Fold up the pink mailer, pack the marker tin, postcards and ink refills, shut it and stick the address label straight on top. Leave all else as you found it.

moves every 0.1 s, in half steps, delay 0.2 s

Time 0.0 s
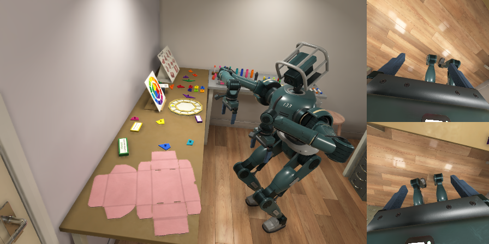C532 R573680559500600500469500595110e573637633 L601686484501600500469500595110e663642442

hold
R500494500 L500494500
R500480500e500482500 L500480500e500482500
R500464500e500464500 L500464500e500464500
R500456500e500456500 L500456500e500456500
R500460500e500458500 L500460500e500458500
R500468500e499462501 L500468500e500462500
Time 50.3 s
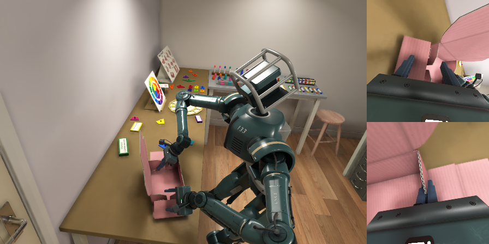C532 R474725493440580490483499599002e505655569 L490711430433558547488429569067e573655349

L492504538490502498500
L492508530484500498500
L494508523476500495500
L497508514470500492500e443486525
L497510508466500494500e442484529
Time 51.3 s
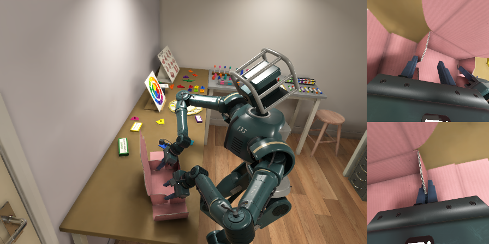C532 R474725493440580490483499599002e505655569 L488714442439576519485464592051e545655362

L502522490465500492500
L502524490465500492500
L500522494465500492500
L500520494465498492490
L502514493475498497500
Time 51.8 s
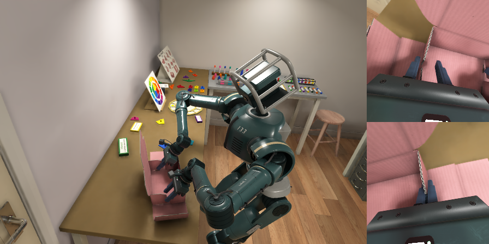C532 R474725493440580490483499599002e505655569 L489719440443582491484499599039e532653373

L500506492490500498474
L499500493506500500500
L499498496517500503487
L500498500524500505500
L499496501525500503500
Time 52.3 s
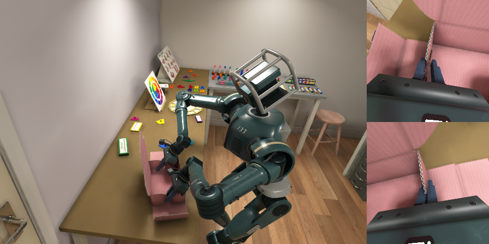C532 R474725493440580490483499599002e505655569 L489722438445581478483516597012e527653379

L497498500517500503500
hold
L500502500
hold
hold
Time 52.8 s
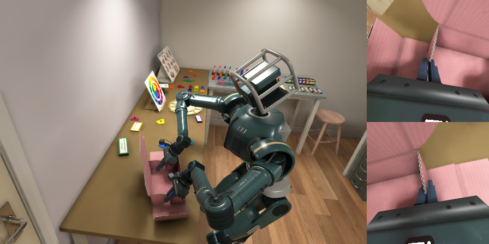C532 R474725493440580490483499599002e505655569 L489721438443582491483499599005e533654372

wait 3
L500500500
hold
hold
L499508499
L499514499499500499500
L499516499
L500516500497500500504
L500516500496500499500
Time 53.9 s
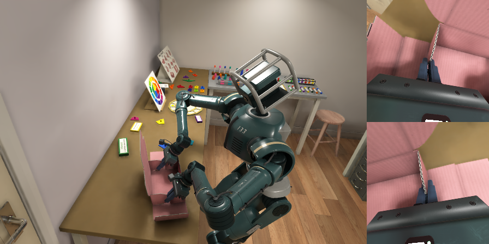C532 R474725493440580490483499599002e505655569 L489723437443582491483499599005e533655372

L499516499
L499516499497500500500
L499522496497500500505
L497524497497500500500
L499524496
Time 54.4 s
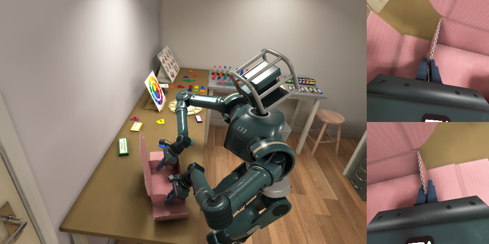C532 R474725493440580490483499599002e505655569 L489725437443582489483502599008e532656373

hold
hold
hold
L496516496499498504496
L496512496
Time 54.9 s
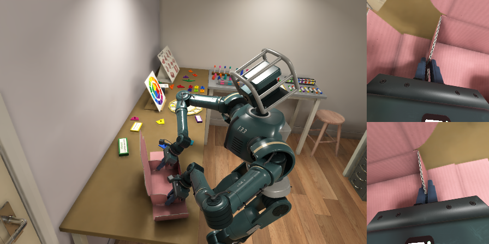C532 R474725493440580490483499599002e505655569 L490726437445583489484502599013e532656373

L496514496
L496520496
L497524497
L497526497497500503505
L497528497
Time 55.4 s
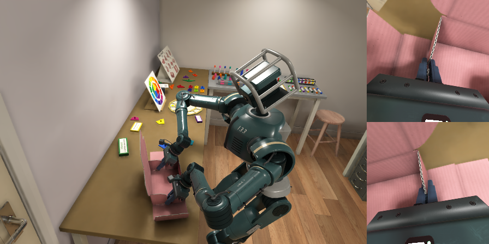C532 R474725493440580490483499599002e505655569 L490726437445583489483502599008e532656373

L496530496
hold
hold
hold
L494522494497498506496
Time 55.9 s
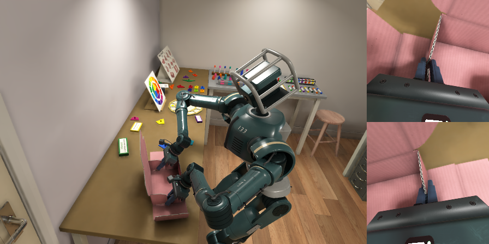C532 R474725493440580490483499599002e505655569 L490726438446583489484502599013e532656373

L494518494
L494522494
L494526494
L496530496
L496534496497498506505
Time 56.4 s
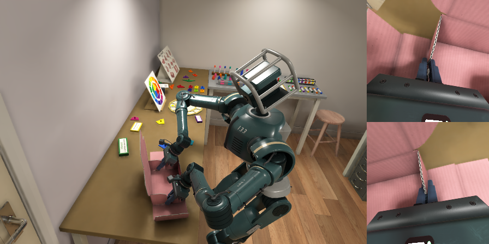C532 R474725493440580490483499599002e505655569 L490726438445583489484502599007e532656373

L496536496
L494536494
L494536494
hold
hold
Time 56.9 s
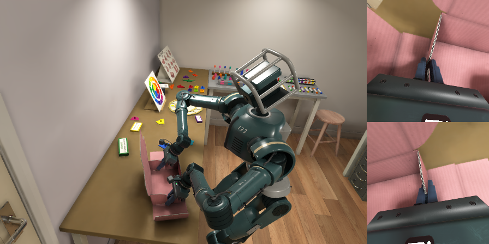C532 R474725493440580490483499599002e505655569 L490727438446584490484502599012e532656373

L494524494497496508503
L494512494498496507507
L494502494498498507500
L494490497500498508504
L497476497503500506500
L499458499504500501507
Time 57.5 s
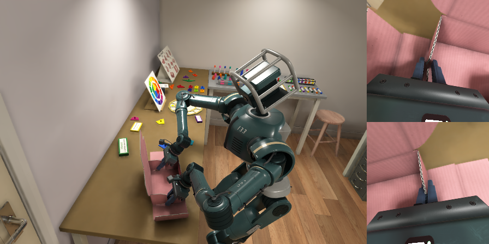C532 R474725493440580490483499599002e505655569 L490726437446583490483501599023e533656373

L504438499509500494500e516456479
L507424496516502490505
L510432476521502488500
L514450454524502488500
L515474432528504492500
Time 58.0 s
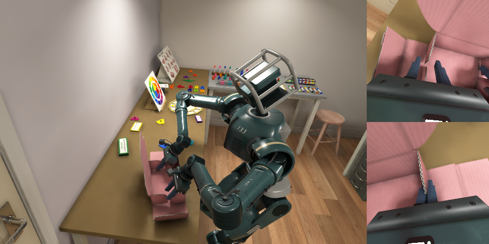C532 R474725493440580490483500599002e505655569 L491710436449586499484492598035e537648368

L514492417530504493503
L516504410531504492500
L513506413531504495500
L511514428527504496500
L509528449521504496494
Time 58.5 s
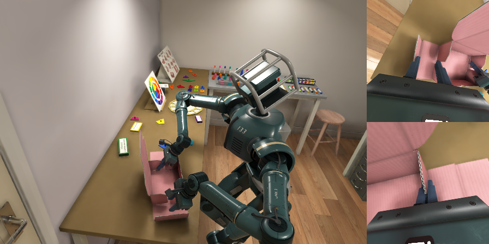C532 R474725493440580490483499599002e505655569 L495705416457586526485465592038e569647350

L502540484511502497500
L496548513503500497494
L494550525
L495548524500500500497
L495530515
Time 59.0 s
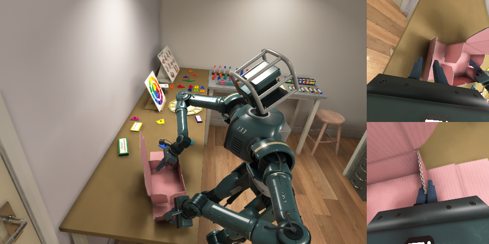C532 R474725493440580490483499599002e505655569 L496714409459583538485453587027e580650348

hold
hold
L500500500500500500494
hold
L499502499500500500494
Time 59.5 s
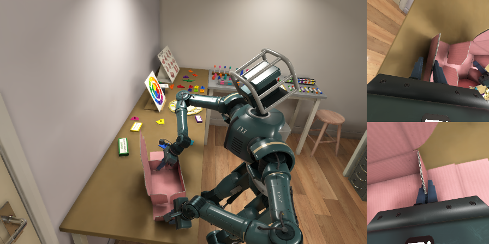C532 R474725493440580490483499599002e505655569 L496719412459583538485453587020e576652348

L499502499
L500502500499500499496
Le499494499
L499500501500500500497
L497500500
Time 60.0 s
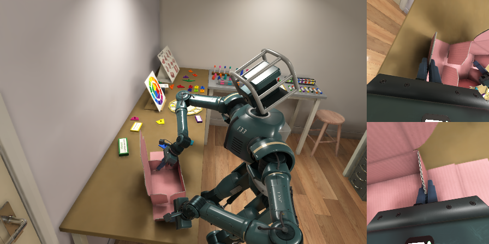C532 R474725493440580490483499599002e505655569 L496719412459583537485453587007e577652348

hold
hold
L497492503486500497497
L496482510470500495500
L496476513466500494500
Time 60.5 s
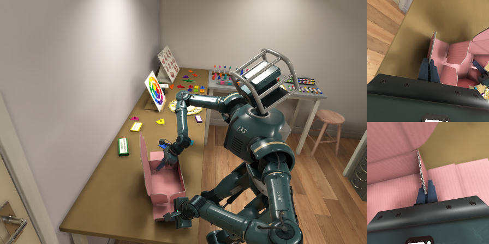C532 R474725493440580490483499599002e505655569 L496718412459583537485454587002e576651348

L494476514468500495504
L494476514469500494500
L494476517470500495500e437472524
L494476520473500495500e436472531
L494476523475500497500
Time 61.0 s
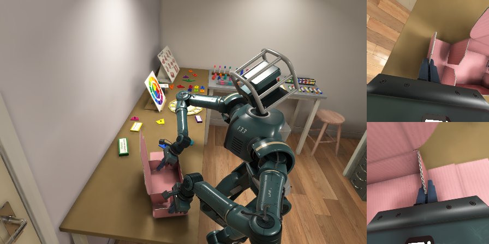C532 R474725493441580489483501599002e506655570 L495712416464593509484484597002e562648352

L495478524477498497500
L495478527480500497500
L495478530483500497500
L494480531484500498500
L495484532487500498500
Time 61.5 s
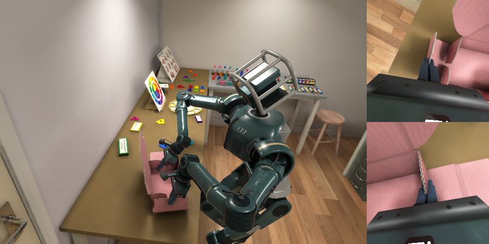C532 R474725493440580489483501599002e506655570 L494705421468593485483510598002e545641362

L495484532490500498500
L495486532492500500500
L495488532493500498500
L497494523
L498500510
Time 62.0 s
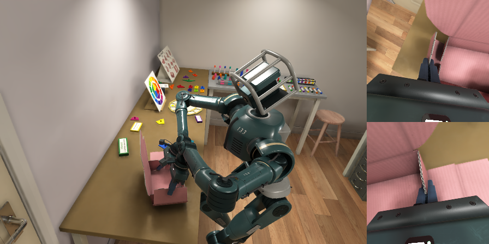C532 R474725493440580490483500599002e505655569 L493700429470591472483524596002e533636373

hold
hold
L500502497504500501510
L499502493508500503523
L500502492510500502500
L502502490510500502524
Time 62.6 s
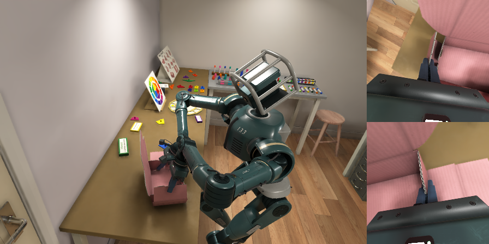C532 R474725493440580490483500599002e505655569 L492699430470591472484524596005e532635375

L500502489510500502500
L500500489510500502510
L502486484518500505500
L502470476531500509504
L503462466541500511500
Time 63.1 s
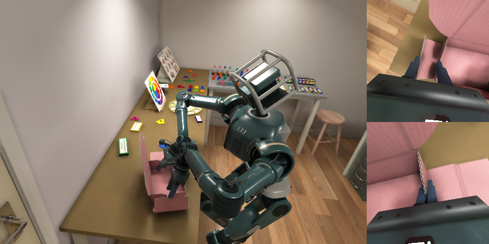C532 R474725493440580490483500599002e505655569 L493699428468593480483515597042e537637369

L505466459548500512504
L507490449546500514500
L507514438544500513505
L505530436542500512500
L505538442539498512505
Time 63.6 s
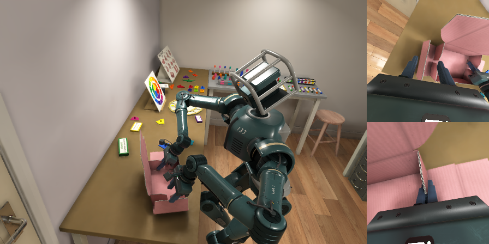C532 R474725493440580490483500599002e505655569 L494692418458589517483474595050e566644351

L502550465537498512500
L499562487532498510505
L496568501528498509500
L494564508524498507500
L496540507515498505500
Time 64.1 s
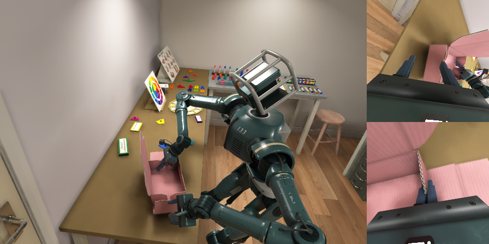C532 R474725493440580490483500599002e505655569 L496704406448572546487440579065e590651347

hold
hold
hold
hold
hold
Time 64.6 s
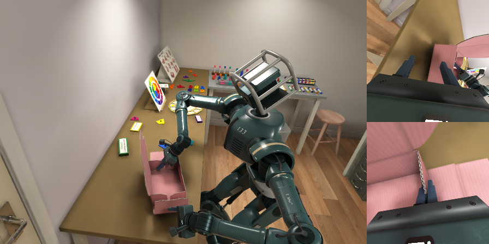C532 R474725493440580490483500599002e505655569 L495713407444564553488430571065e590652347

L494510511501494507492
L488520522501486513500
L488518531505486514500
L490508535508490511500
L491504542510494507505
L489496544510496504500
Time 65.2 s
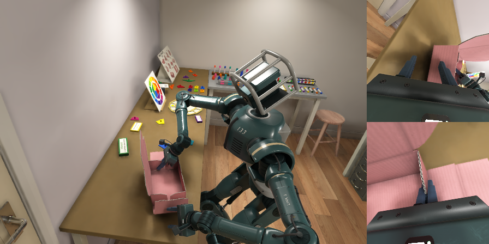C532 R474725493440580490483500599002e505655569 L493715411436558550488428568057e587653347

L489490546510498502505
L489488544507498502500
L491486542504500501500
L492486541500500500500
L492488538496500499500
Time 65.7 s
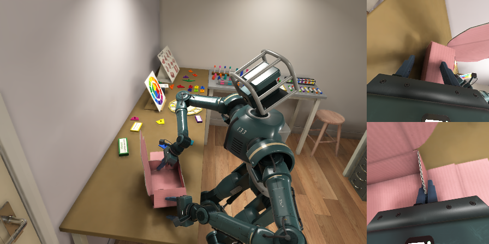C532 R474725493440580490483500599002e505655569 L491714423432551553489422561065e581658348

L492492538490500498500
L491494537486500497496
L492498535485500495500
L492502535484500498500
L494506531480500497500
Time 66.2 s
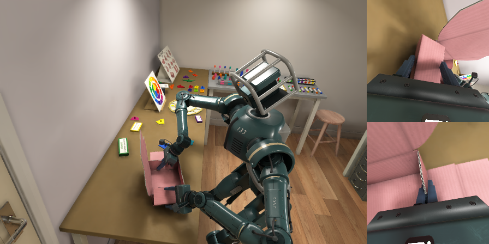C532 R474725493440580490483500599002e505655569 L490711434433555550489426566061e573662350

L494508525476500495500
L497508520472500494500
L497510514468500492495
L498512510465500492500
L499514504465500492490e441492532
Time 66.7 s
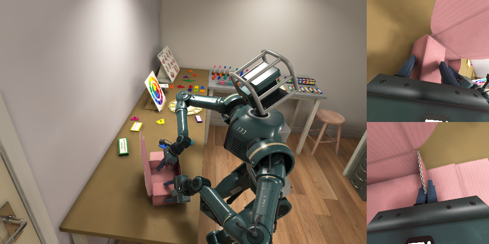C532 R474725493440580490483500599002e505655569 L488712441435566537486442581061e559665355

L500514500465500492500
L500516497465500492490
L500520494465500492490
L502526493465498492496
L502526490465498492500
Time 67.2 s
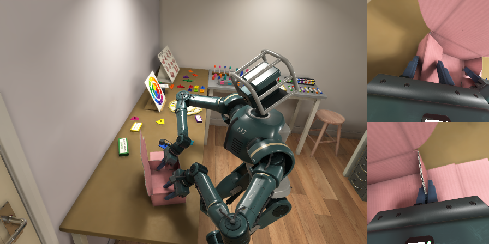C532 R474725493440580490483499599002e505655569 L488715442439578512484473595042e544664364

L502524490466500491500
L502528487465500490500
L503532486463498491490
L503530483475498491500
L503526480487498493490
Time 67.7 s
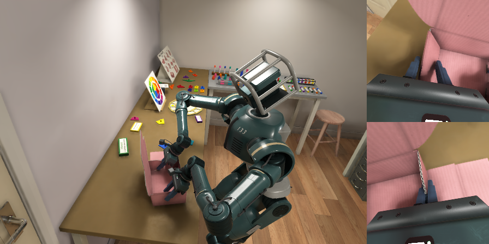C532 R474725493440580490483500599002e505655569 L488718441443581486484505599039e532664374

L503524480501496496490
L503522480511496497490
L503520483516496499490
L503516483516496499490
L500512483509496497490
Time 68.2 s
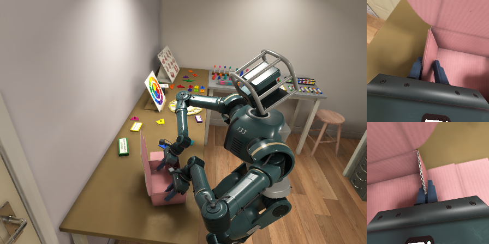C532 R474725493440580490483500599002e505655569 L489719440442581486485506599028e533664374

L500510486500496497490
L499508487496498499490
L500508489496498499490
L499508490497498497491
L499506493500498497492
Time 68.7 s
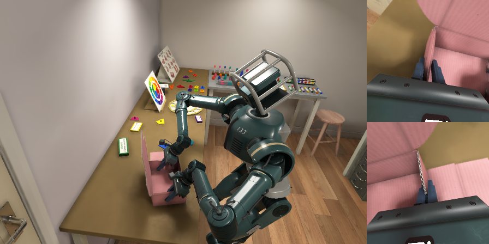C532 R475725493441580490482500598002e505655569 L489720439442581493484497599018e537665370

L499506493
hold
L499506496499500499500
hold
L497504497499498499490
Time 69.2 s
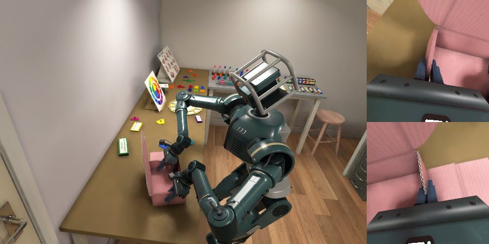C532 R475725493441580490482500598002e505655569 L489721438443582492483498599012e537665370

hold
L497504497503500500497
hold
hold
L497504500500498500500
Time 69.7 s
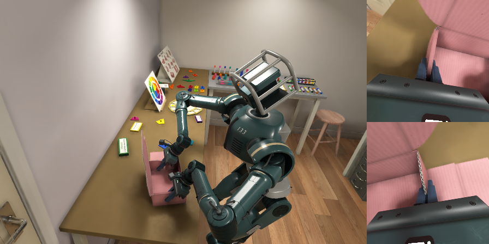C532 R475725493441580490482500598002e505655569 L489721438443582492484499599009e537664370

hold
hold
L497504500493500498506
L497506503482498495515
L499506501476498495500
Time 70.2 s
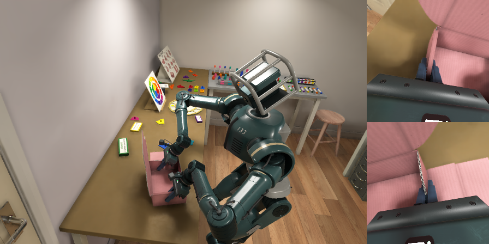C532 R475725493441580490482500598002e505655569 L489721438443582491483499599009e537664370

L499502501479500495488
L500502497496500499500
L500500500517500503490
L499502499523498503492
L497500497520498503493
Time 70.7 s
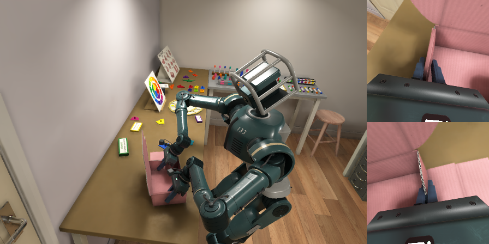C532 R475725493441580490482500598002e506655570 L489721438445581480484513598016e532664375

L497498497517498503495
L499496496515498505495
L499494496511500503495
L497494497508500503495
hold
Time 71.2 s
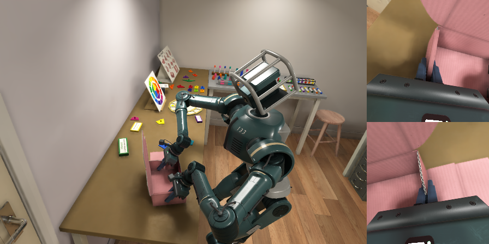C532 R475725493441580490482500598002e505655569 L489721438443582494483495598010e538665369

hold
hold
hold
L497500500507500502500
L497506500504500501500
L497510500504500501500
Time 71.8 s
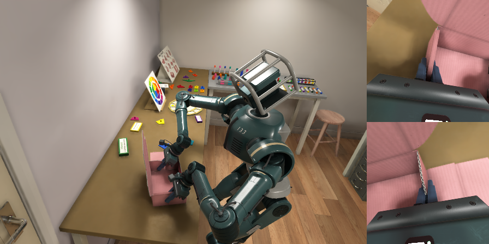C532 R475725493441580490483500598002e505655569 L489721438443582493483496598009e538665369

L499516499503502500504
L499522499501502501500
L499528499500500500506
L499534499499500499500
L499538499496500496507
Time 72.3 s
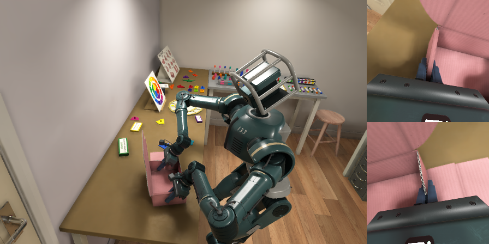C532 R475726493441580490483500598002e505655569 L489722438442581491483499599009e537665370

L499538499497498494500
L499540499496498496510
L499540499496498496503
L496538499
hold
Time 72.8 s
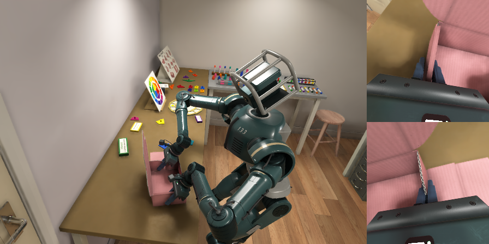C532 R475726493441580490482500598002e505655569 L490724437444582490484501599019e537666371

hold
hold
L493528496
L493524496494496506496
L493520496
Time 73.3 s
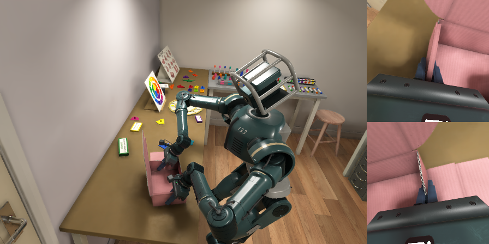C532 R475726493441580490483500598002e505655569 L490725438446584491484501599012e537666371

L493518496
L493520496
L493524496494498508500
L493528496
L493532496496498507503
L493534496
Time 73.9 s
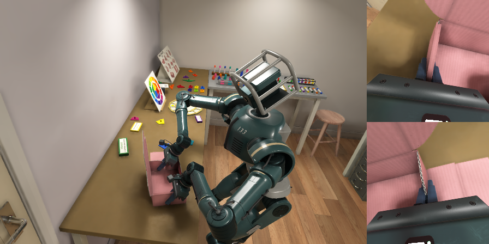C532 R475726493442580490483500598002e505655569 L490725437446584490484501599009e537666371

L493536496
hold
hold
hold
L492532494496498507503
L493528493494498508496
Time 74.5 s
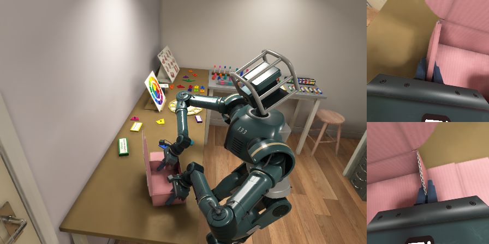C532 R475726493442580490483500598002e505655569 L490725438446584490484501599012e537666371

L493524493
L493522493
L493524493496498507500
L494528494
L493532493
L493534493496498507503
L493538493
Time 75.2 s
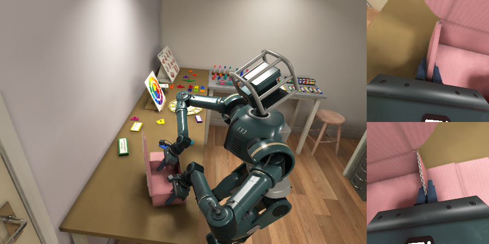C532 R475726493442581490483500598002e505655569 L490725437446584490484501599009e537666371

L493540493
hold
hold
hold
L494528494
L493516496497498508500
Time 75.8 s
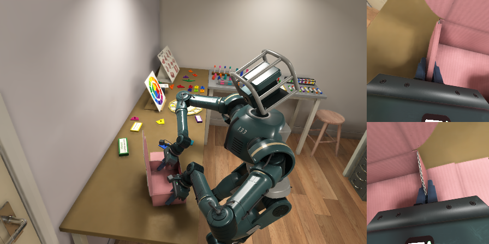C532 R475726493442581490483500598002e505655569 L490725437446584490484501599012e537666371

L493506496500498508500
L493498496501498510488
L493498496
hold
hold
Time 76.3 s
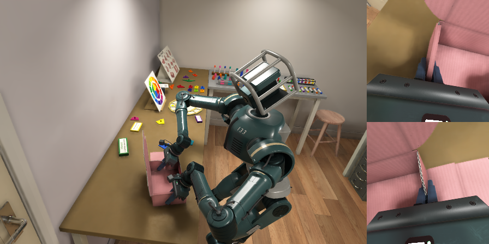C532 R475726493442581490483500598002e505655569 L490724438446583491483500599009e537666370

hold
hold
L496506496497498506507
L496512496
L494518497
L496522496497498506507
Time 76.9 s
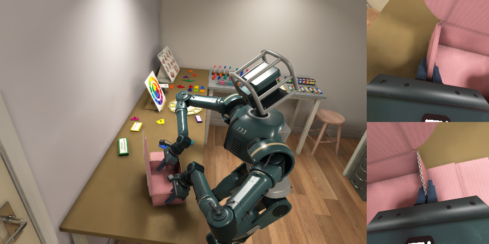C532 R475726493441580490483500598002e505655569 L490724438445583491484500599009e537666370

L496528496496498504500
L496534496
L496538496494498503500
L496542496494498503507
L496544496
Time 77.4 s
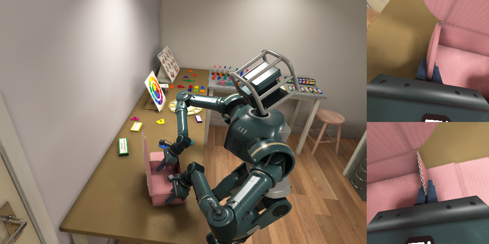C532 R475726493442581490483500598002e505655569 L490724438444583491484501599009e537666370

hold
hold
R499516504499500501505
R499518504500500500500
R501522504500500497500
R503524503500500494500
